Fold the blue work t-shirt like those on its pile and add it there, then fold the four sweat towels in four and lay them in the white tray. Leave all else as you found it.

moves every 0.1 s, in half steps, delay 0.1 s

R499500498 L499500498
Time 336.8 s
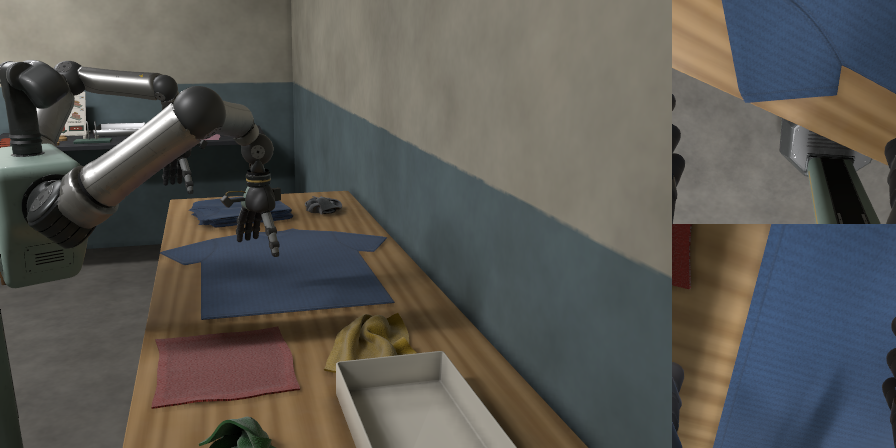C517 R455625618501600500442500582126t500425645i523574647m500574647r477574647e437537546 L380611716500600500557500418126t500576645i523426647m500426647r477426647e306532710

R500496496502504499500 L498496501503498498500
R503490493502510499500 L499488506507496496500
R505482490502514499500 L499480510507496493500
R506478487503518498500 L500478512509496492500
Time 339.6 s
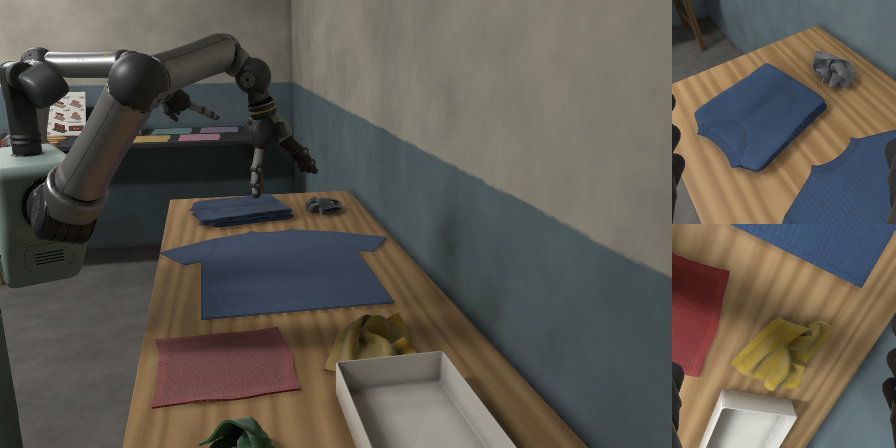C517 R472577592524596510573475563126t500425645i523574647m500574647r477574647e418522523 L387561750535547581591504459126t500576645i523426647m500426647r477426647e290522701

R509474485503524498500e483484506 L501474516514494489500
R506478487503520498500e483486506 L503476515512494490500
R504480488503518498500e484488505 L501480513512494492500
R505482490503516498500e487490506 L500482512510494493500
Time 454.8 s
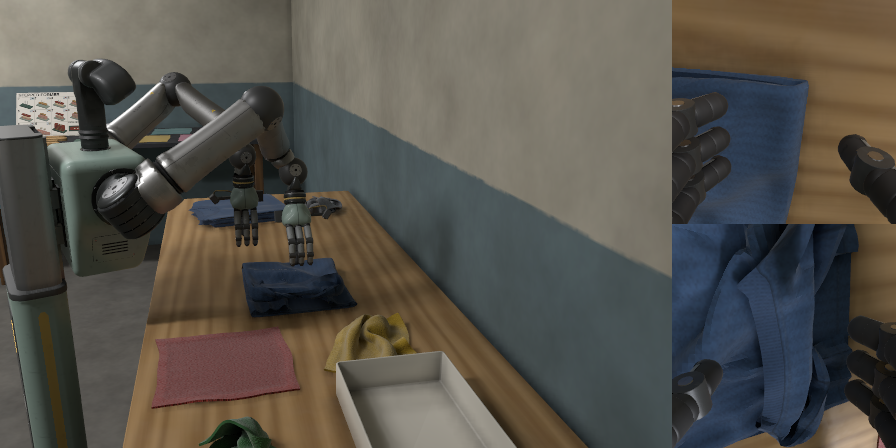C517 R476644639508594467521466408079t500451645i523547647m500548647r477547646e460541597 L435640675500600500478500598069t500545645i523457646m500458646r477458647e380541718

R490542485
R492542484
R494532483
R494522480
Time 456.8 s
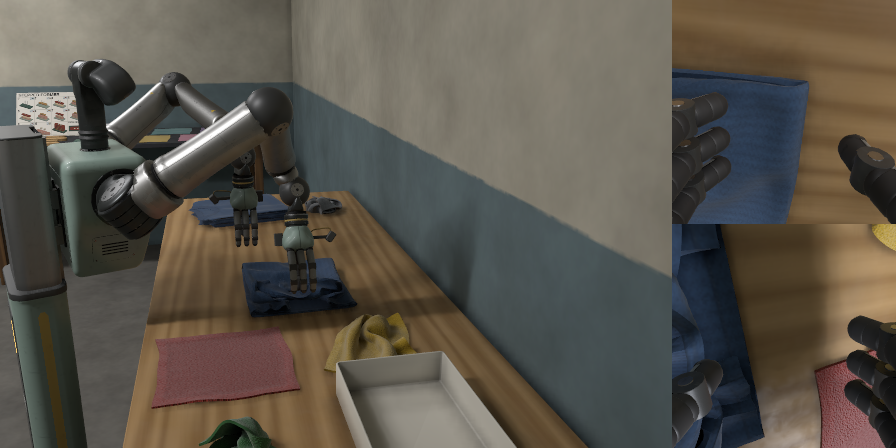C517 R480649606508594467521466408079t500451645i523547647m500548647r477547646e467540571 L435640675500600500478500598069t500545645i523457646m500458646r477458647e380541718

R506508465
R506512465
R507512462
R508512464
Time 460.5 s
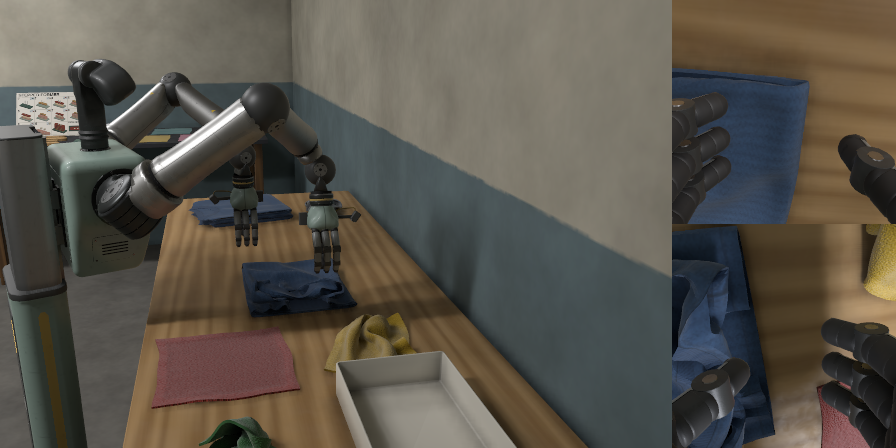C517 R495637613505597478522477405046t500468644i523532646m500532646r477532646e466537565 L435640675500600500478500598069t500545645i523457646m500458646r477458647e380541718

Rt500499500i500499500m500499500r500499500
hold
Rt500496501i500502500
hold
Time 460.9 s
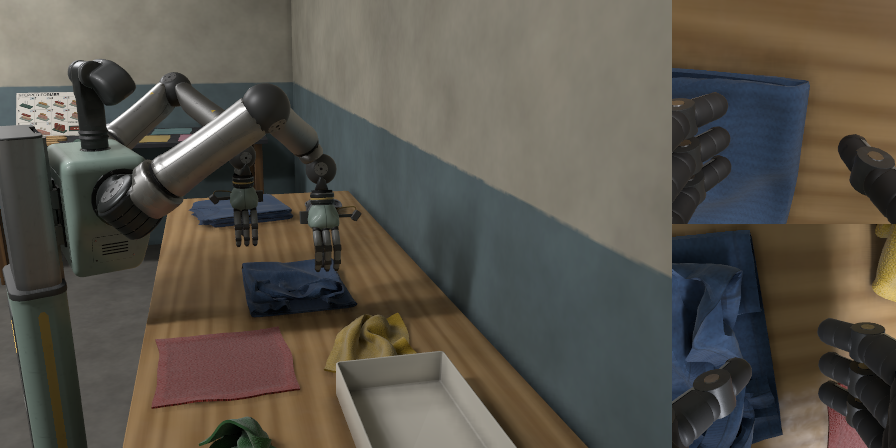C517 R495637615505597478522478405043t500469644i523530646m500530646r477530646e466538568 L435640674500600500478500598069t500545645i523457646m500458646r477458647e380541718

hold
L499500498
L500500496 B500501500
L500500493 B501503500
L499500491 B502505500
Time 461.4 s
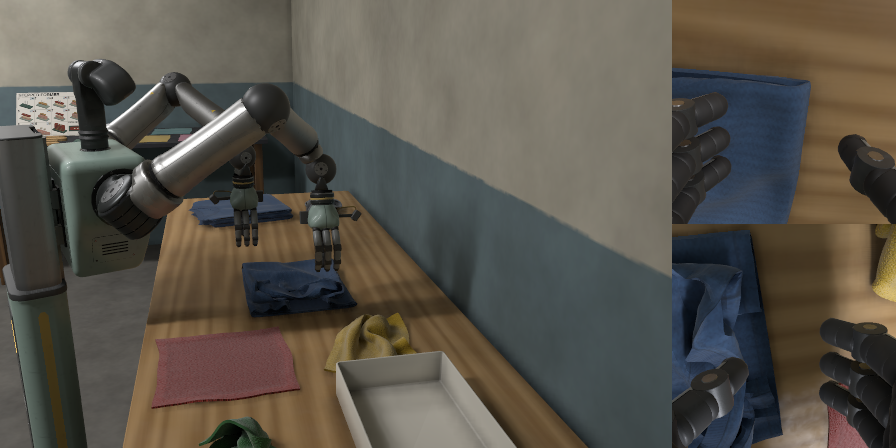C517 R495637615505597478522478405045t500468645i523531646m500531646r477530646e466538568 L435640674500600500478500598069t500545645i523457646m500458646r477458647e380541718

L500500488 B502506500
L500500486 B502507500
L502500482 B503508500
L503500479 B504510499
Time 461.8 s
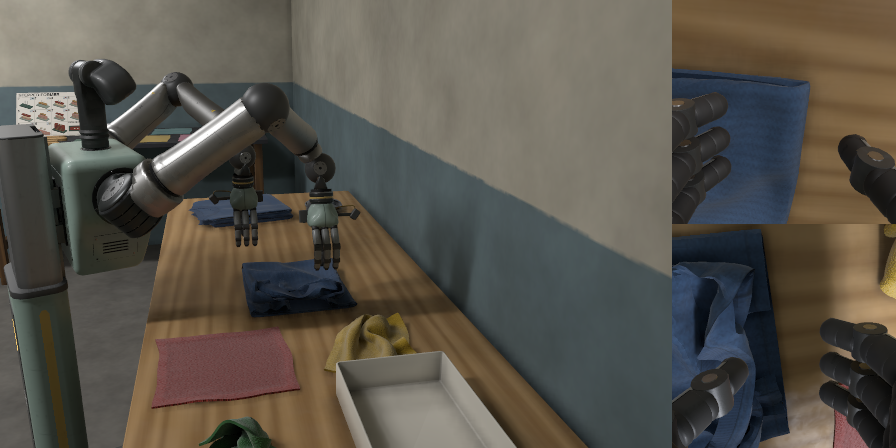C517 R494637618505597478522478405045t500468645i523531646m500531646r477530646e465538570 L435640674500600500478500598069t500545645i523457646m500458646r477458647e381541719

L503502479 B504511499
L503500479 B504512500
R497498499 L504500473 B504513500
L505500471 B504514500
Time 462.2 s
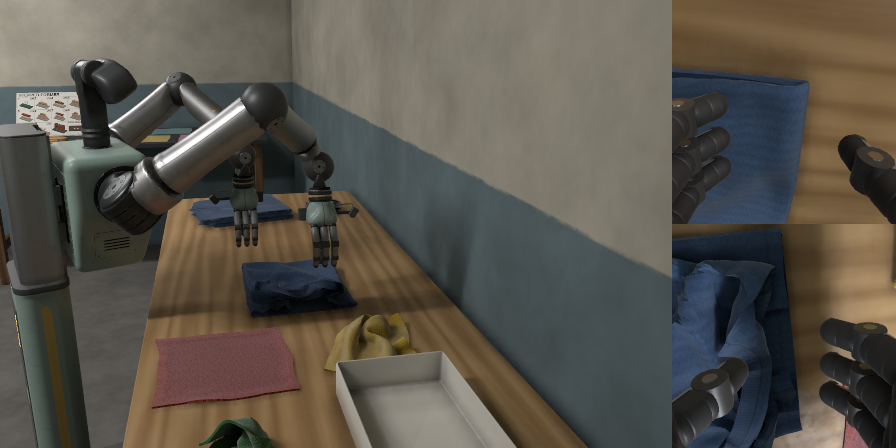C517 R493637623505597478522478405045t500468645i523531646m500531646r477530646e464538575 L435640674500600500478500598069t500545645i523457646m500458646r477458647e383541721

L506500472 B505514499
L505500471e515494479 B505514499
L505500468 B505515500
L504500469 B505516500
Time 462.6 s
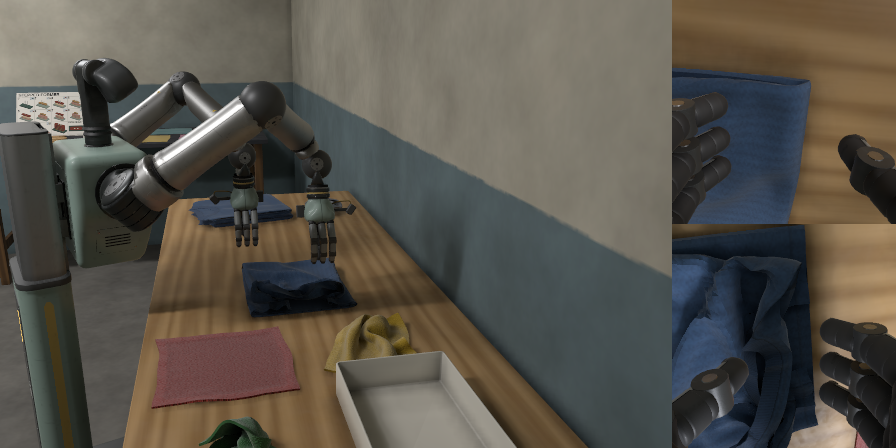C517 R491637629505597478521478405045t500468645i523531646m500531646r477530646e463537581 L436640674500600500478500598069t500545645i523457646m500458646r477458647e385540723

L505500471 B505516500
L505500471 B505515499
L504500469 B505515499
L504500469 B505515499
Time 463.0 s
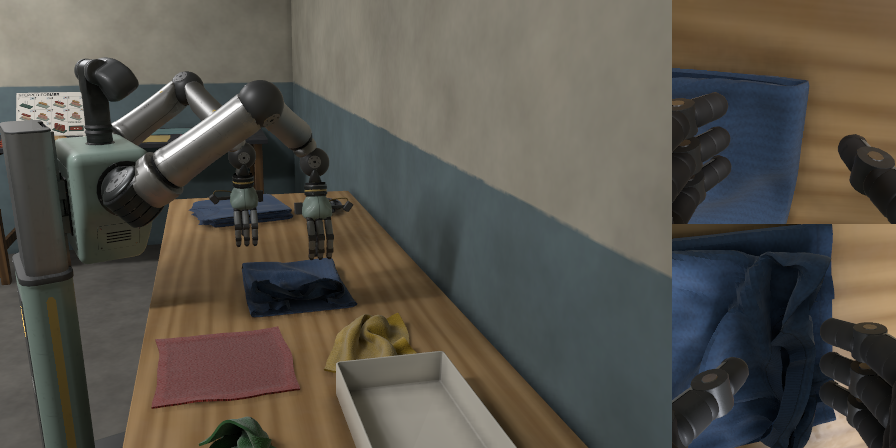C517 R490637636505597478521478405045t500468645i523531646m500531646r477530646e461537588 L435640674500600500478500598069t500545645i523457646m500458646r477458647e387540726

L505500471 B505515500
L504500473 B505514500
L504500473 B505513500
L504500476 B504512500
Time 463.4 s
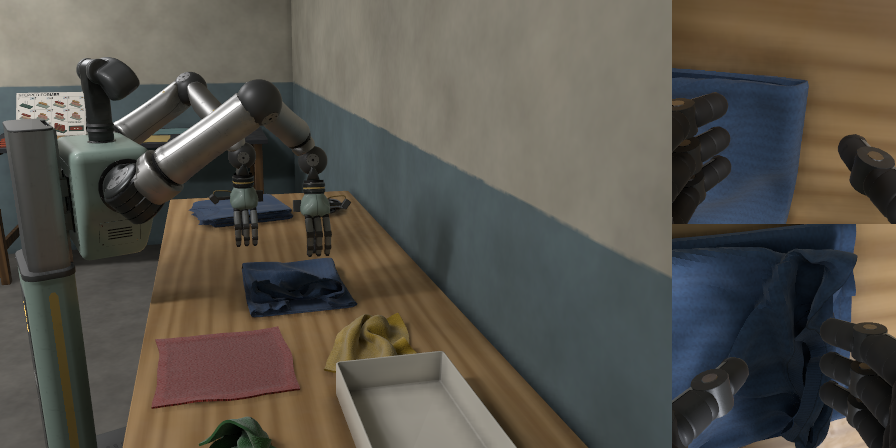C517 R488637642505597478521478405045t500468645i523531646m500531646r477530646e459537594 L435640675500600500478500598069t500545645i523457646m500458646r477458647e389541728

L504500476 B504511500
L503500479 B503511499
L502500482 B503509499
L502500484 B503508500
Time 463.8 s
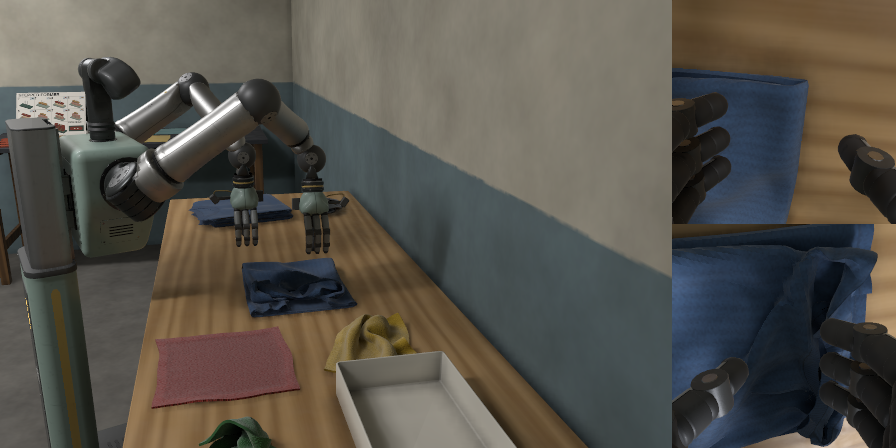C517 R487637647505597478521478405045t500468645i523531646m500531646r477530646e458537599 L435640675500600500478500598069t500545645i523457646m500458646r477458647e391541730

L501500487 B503506500
L501500490 B502505500
L500500493 B501504500
L498500494
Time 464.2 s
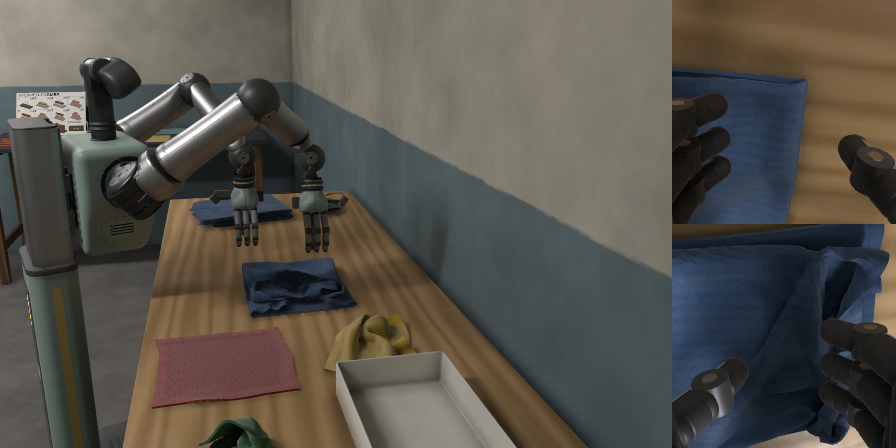C517 R487637650505597478521478405045t500468645i523531646m500531646r477530646e458537602 L435640675500600500479500598069t500545645i523457646m500458646r477458647e391542730

Le500494496
hold
hold
hold
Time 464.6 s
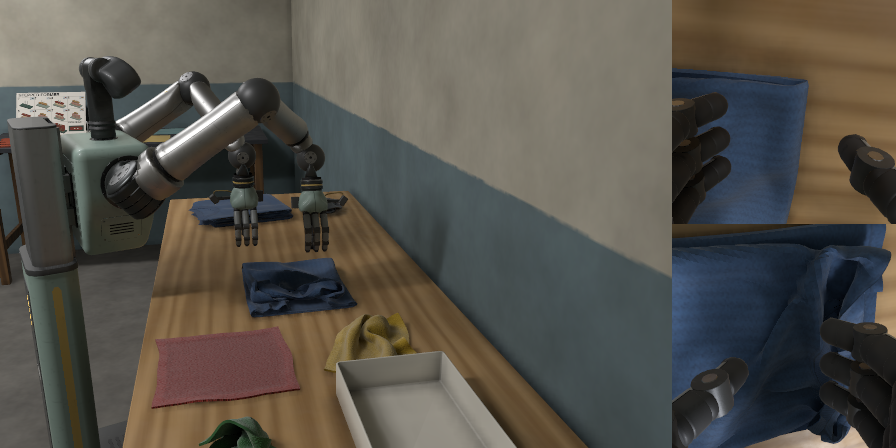C517 R486637650505597478521478405045t500468645i523531646m500531646r477530646e457537603 L435640675500600500479500598069t500545645i523457646m500458646r477458647e391541730

hold
R500500522 L501504502497500499500t500498500i500503500m500503500r500502500
R503502546 L504508502494500499500t500494500i500506500m500506500r500506500
R507506569 L506514506492500498500t500491500i500509500m500509500r500509500
R507508584 L507520507489500498500t500490500i500505500m500505500r500505500
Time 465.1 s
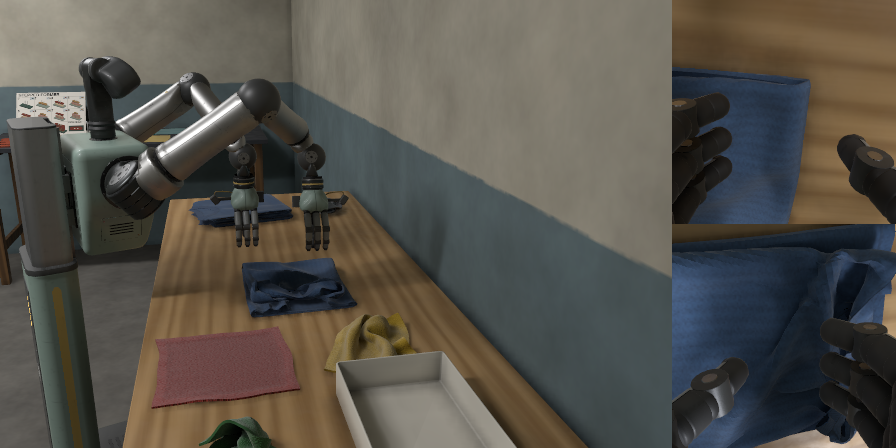C517 R487637655505597478521478405045t500468645i523531646m500531646r477530646e458538607 L436641675500600498479502598065t500543645i523459646m500460646r477459647e391542731

R508516597 L508526509486500497500t500495500i500505500m500505500r500505500
R510524601 L510532508485500495500t500495500i500505500m500504500r500505500
R508534590 L507536507483498496500t500496499i500503500m500503500r500503500
R506538572 L505538504483498496500t500499500i500501500m500501500r500501500
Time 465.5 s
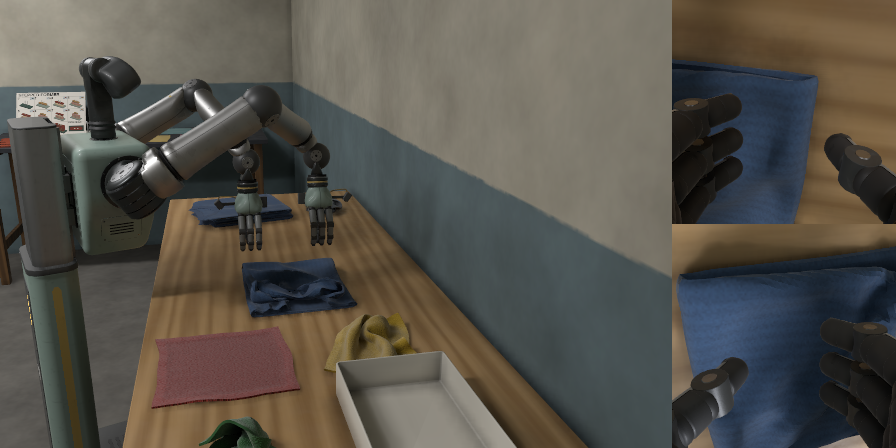C517 R489641675504597478521477405045t500468645i523531646m500531646r477530646e456544628 L438646676502599488479512597051t500535645i523466646m500467646r477467647e391548739

R504544547 L501540502488500496500t500498500i500501500m500501500r500501500
R502548525 L497542499491500497500t500493499i500504500m500504500r500504500
R501554509 L499540498t500499500i500501500m500501500r500501500e505524508
R499556503 L499536498i500501500
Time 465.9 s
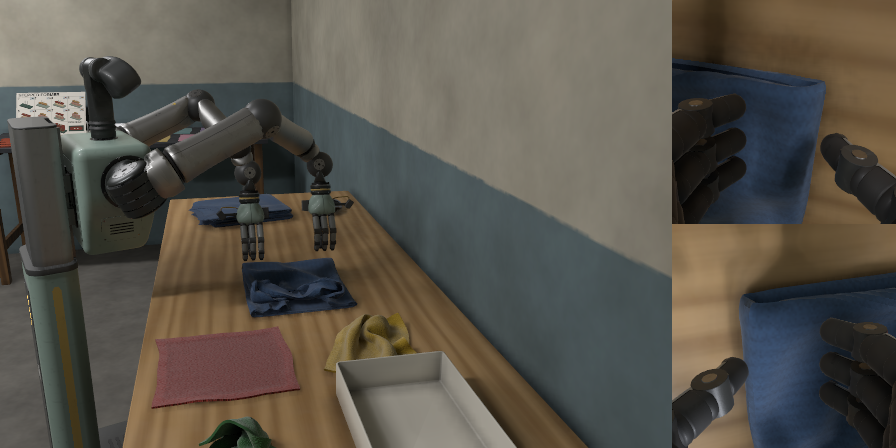C517 R491650687504597478521477405045t500468645i523531646m500531646r477530646e454553641 L439655677505598478478522595045t500532645i523468646m500469646r477469647e391556746

R499548498 L499526498
R498536497 L497520499
R496520498
R497506499
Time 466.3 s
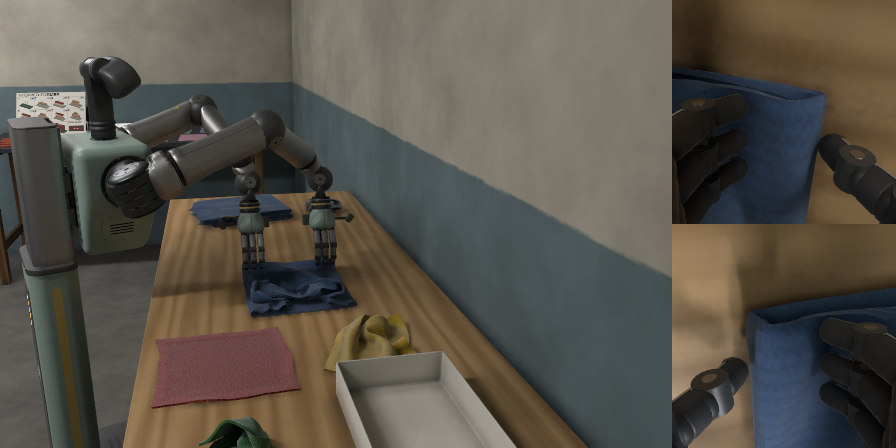C517 R491661687505597478521477405045t500468645i523531646m500531646r477530646e456559642 L439661677505597478478523595045t500532645i523469646m500469646r477469647e392560746

hold
hold
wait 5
R498504501500498500500 L498504504
R498508504 L497508507
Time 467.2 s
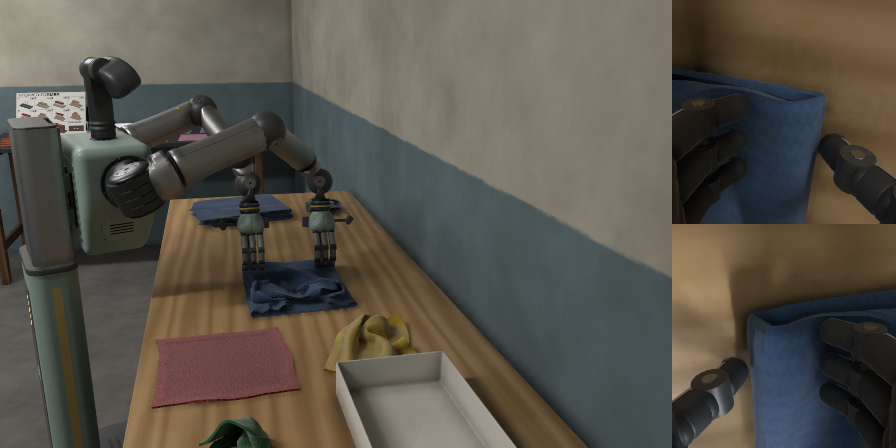C517 R491661687505597478521478405045t500468645i523531646m500531646r477530646e457560642 L439661677505597478478523595045t500532645i523469646m500469646r477469647e392560746

R497510502 L496510505
R499508498 L498508501
L499506498
R498504497 L498506497
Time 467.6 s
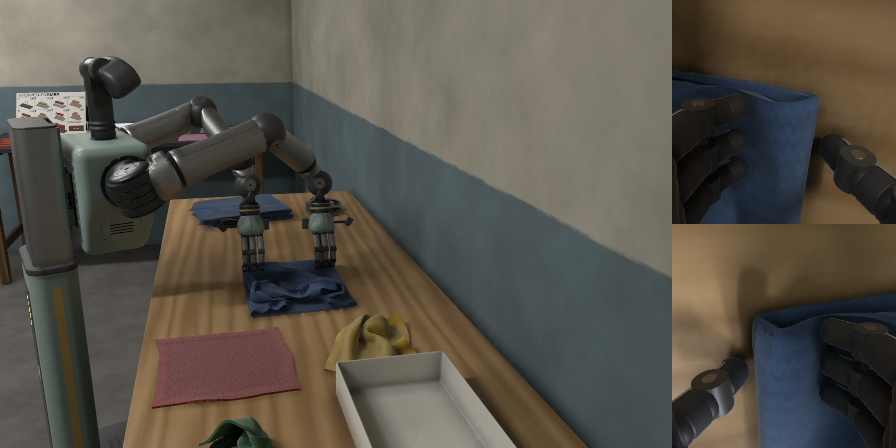C517 R491663688505598478522478405045t500468645i523531646m500531646r477530646e457561642 L439663678505597478478523595045t500532645i523469646m500469646r477469647e392561747

R498506497t500499500 L499506498
L499506498
hold
Lt500501501
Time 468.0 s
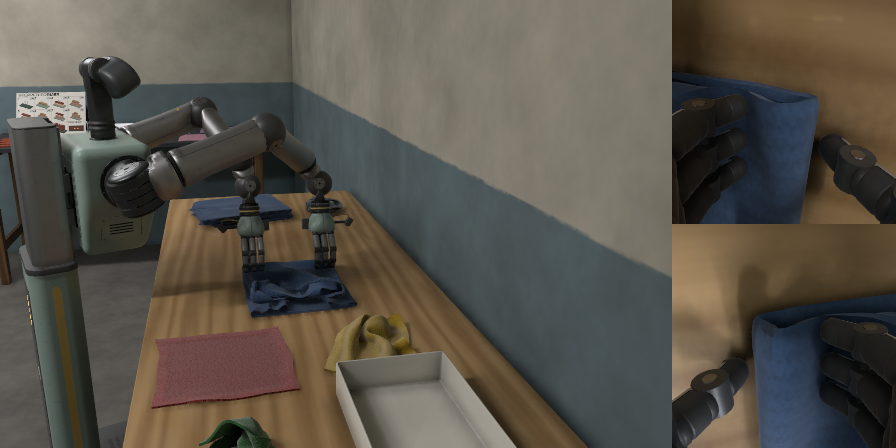C517 R491663688505598479522478405045t500468644i523531646m500531646r477530646e457561642 L439663678505597478478522595045t500532644i523469646m500469646r477469647e393561746

Rt500499501 L499504498500500500500t500502501
R498506497
L499506498
R498506497497500499500t500498501
hold
